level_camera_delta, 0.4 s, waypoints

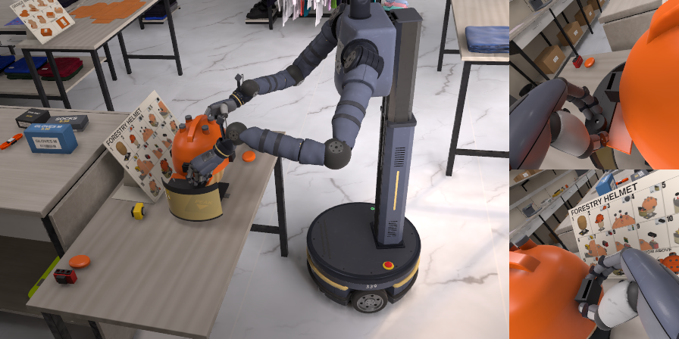R -244 938 1621, -23 42 -88, -97 0 25, 29, tips 17 24 124, 25 69 125, 9 69 125, -10 43 56, -22 42 51. L -268 967 1323, -21 96 16, 91 13 38, 27, tips 16 -26 124, 24 -68 125, 5 -68 125, -10 -40 63, -21 -39 57. Base. Camera 1163, -5 58 81, 100 9 0

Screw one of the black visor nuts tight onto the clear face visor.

R500500500500500500485t506544478i496475491m497478490r500499500l500500500 L499499502499428500490t498495500i500505500m501505501r500500503l500500503 B500500500
